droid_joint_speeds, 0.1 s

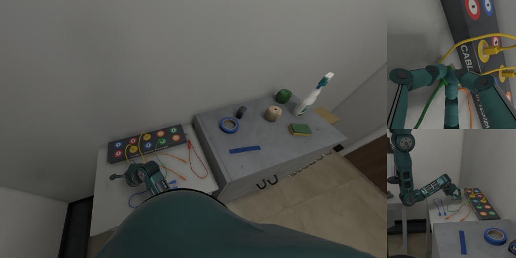R joints -23 -3 118 32 -87 53, 455 216 47, 73 27 -63, 60 -69 40, 6, tips 0 -16 151, -1 0 150, -14 8 152. Torso joints 648. Base. Camera 102 -17 735, 59 -14 -79, -23 -97 0

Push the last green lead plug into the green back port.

[-0.48, -0.19, 0.17, -0.62, 0.51, 0.95, 1.00, 0.000, 0.000, 0.000, 0.000, 0.000, 0.000, 0.000, 0.000, 0.000, 0.000, 0.000, 0.000, 0.00]
